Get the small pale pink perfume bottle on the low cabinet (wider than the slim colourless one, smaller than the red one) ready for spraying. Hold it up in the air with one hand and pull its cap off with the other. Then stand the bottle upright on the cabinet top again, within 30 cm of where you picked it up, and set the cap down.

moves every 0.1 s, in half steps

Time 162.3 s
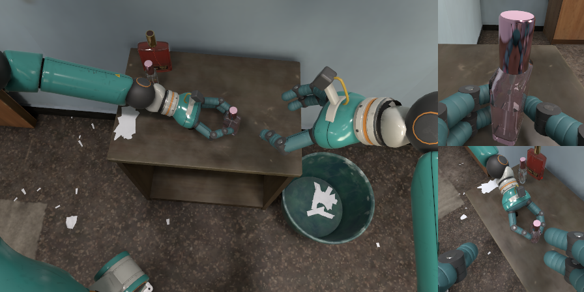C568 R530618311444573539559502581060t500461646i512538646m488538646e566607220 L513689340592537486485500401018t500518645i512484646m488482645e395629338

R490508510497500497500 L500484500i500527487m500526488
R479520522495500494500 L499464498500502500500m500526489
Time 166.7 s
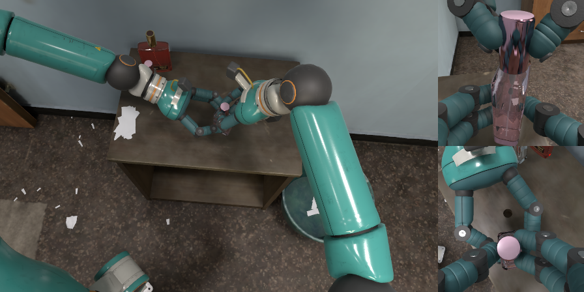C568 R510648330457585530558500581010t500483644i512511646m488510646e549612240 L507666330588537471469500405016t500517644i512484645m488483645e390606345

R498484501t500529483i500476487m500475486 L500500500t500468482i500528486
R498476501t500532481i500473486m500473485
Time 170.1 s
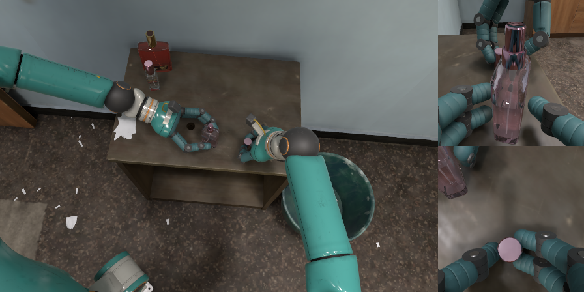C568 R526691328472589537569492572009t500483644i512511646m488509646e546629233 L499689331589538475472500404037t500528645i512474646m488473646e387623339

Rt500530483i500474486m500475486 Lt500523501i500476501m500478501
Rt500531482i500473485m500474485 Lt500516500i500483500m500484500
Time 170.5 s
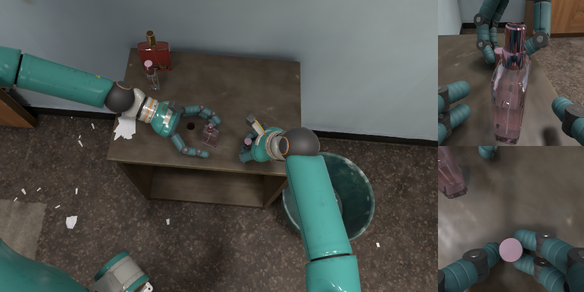C568 R526691328472589537569492572009t500484644i512511646m488509646e546629233 L499689331589538475473500404075t500547646i512455647m488454647e387623339

Rt500518492i500484493m500485493 L496498501t500506500i500493500m500493500
Rt500502500i500498500m500498500 L490496503t500512500i500488500m500488500
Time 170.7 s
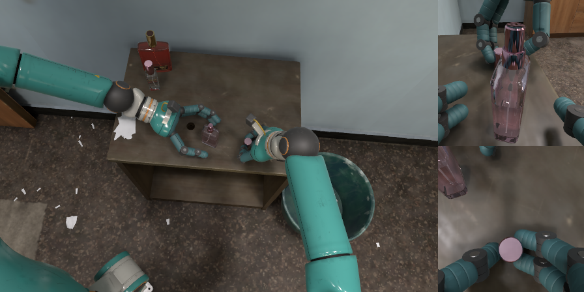C568 R526691328472589537569492572009t500483644i512511646m488509646e546629233 L499689331589538475472500404082t500550646i512451647m488451647e387623339

Rt500499500i500501500m500501500 L482490507
Rt500498500i500502500m500503500 L473484508
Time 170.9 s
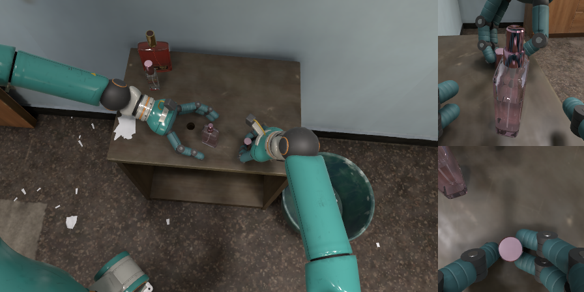C568 R526691328472589537569492572013t500482644i512513647m488510646e546629233 L496688332589538475473500404097t500558646i512444647m488444647e386621338

R500506497t500497499i500503499m500503499 L465476510500500503500
R499500498t500493500i500510499m500511500 L459468510502500506500
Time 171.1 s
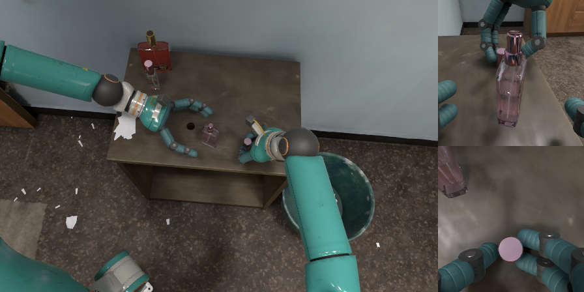C568 R526691328472589537569492572016t500480644i512515646m488512645e546630233 L492685333589539475473500404099t500558646i512443647m488443647e383617339

R502498499t500482501i500521499m500524500 L459460510503500510500
R500496500t500476501i500525500m500535499 L465456510504500515500
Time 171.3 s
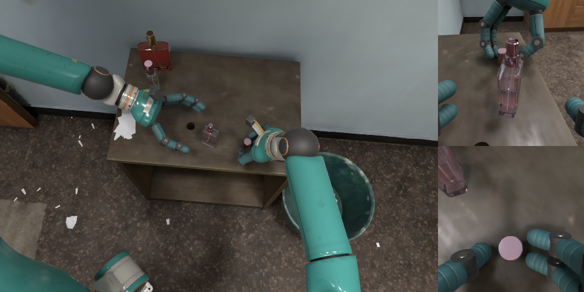C568 R526691328472589537569492572040t500469645i512527646m488526646e546630232 L488680334587543475473500404099t500559646i512443647m488443647e380610340

R502492499t500474501i500526500m500529500 L469454509505500519500
R505486496t500485500m500516500e513488497 L471452508505500519500
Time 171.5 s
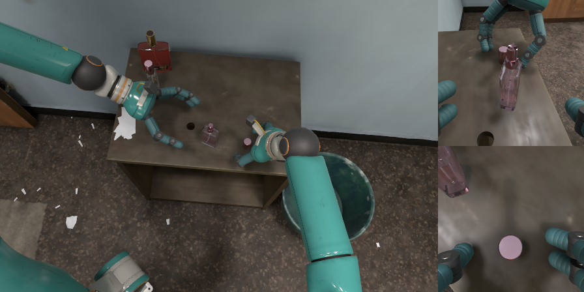C568 R526690328472589537569492572073t500453646i512542646m488545646e546629232 L484675335583550477473500404099t500559646i512443647m488443647e379599341

R509476492t500494500i500509500m500506501 L475454507505500516500
R514466489 L481460505503500513500
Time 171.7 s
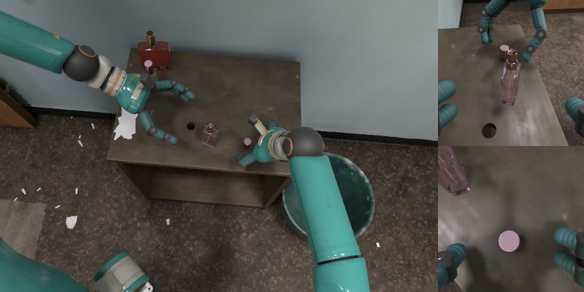C568 R528687327472589537569492572080t500450645i512547646m488548646e548628231 L482670336580556478473500404099t500559646i512443647m488443647e380589341

R517452483502498509500 L490470503502500509500
R524444478503498516500 L494480502502502506500
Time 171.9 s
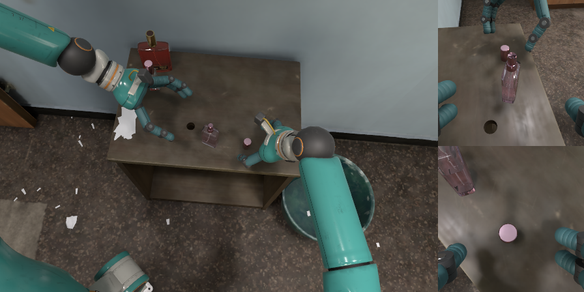C568 R530681325468587537569494572080t500451645i512547646m488548647e551626229 L481667336578558478473500404099t500559646i512443647m488443647e380583341

R524444478504500517500
R521450481503500516500 L500498500
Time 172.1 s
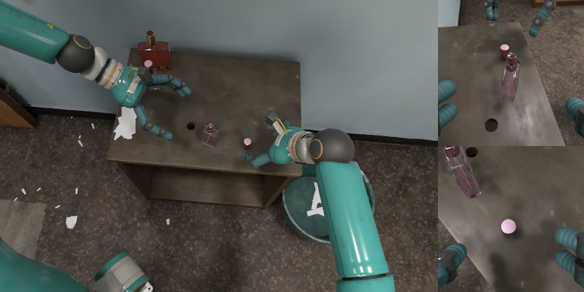C568 R532675323463584539569497572080t500451645i512547646m488548647e555626226 L480667337578559478472500404099t500559646i512443647m488443647e380581341

R517464486502500512500
R509478492502500509500
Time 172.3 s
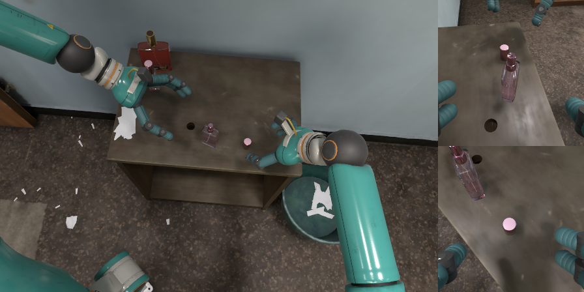C568 R534671321460583539569500572080t500451645i512547646m488548647e557625224 L480667336578559478472500404099t500559646i512443647m488443647e381581341

R505490496
hold
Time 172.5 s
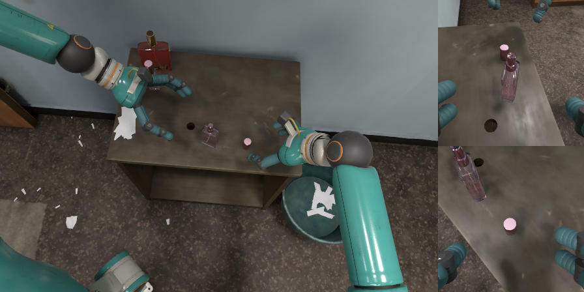C568 R534671321458582540569500572080t500451645i512547646m488548647e557625223 L480667336578559478472500404099t500559646i512443647m488443647e381581341

hold
hold
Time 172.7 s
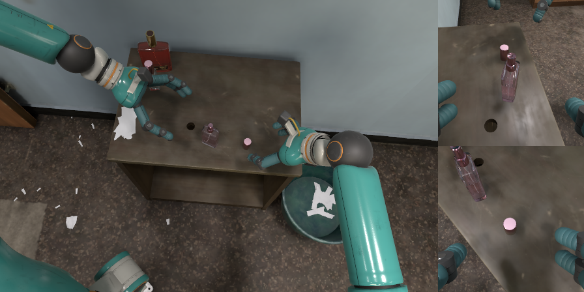C568 R534671321458582540569500572080t500451645i512547646m488548647e557625223 L480667336578559478472500404099t500559646i512443647m488443647e381581341

hold
hold
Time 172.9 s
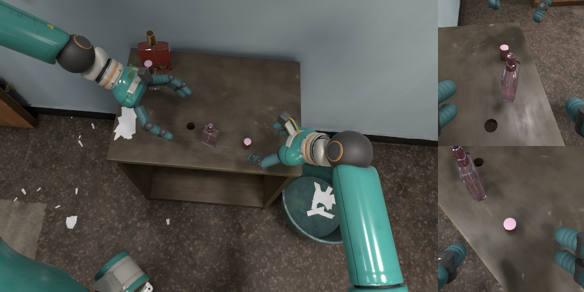C568 R534671321458582539569500572080t500451645i512547646m488548647e557625223 L480667336578559478472500404099t500559646i512443647m488443647e381581341

hold
hold
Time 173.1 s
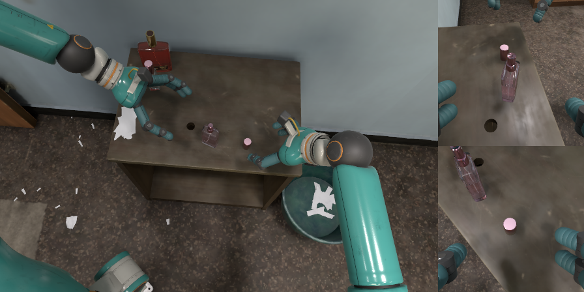C568 R534671321458582539569500572080t500451645i512547646m488548647e557625223 L480667336578559478472500404099t500559646i512443647m488443647e381581341

done
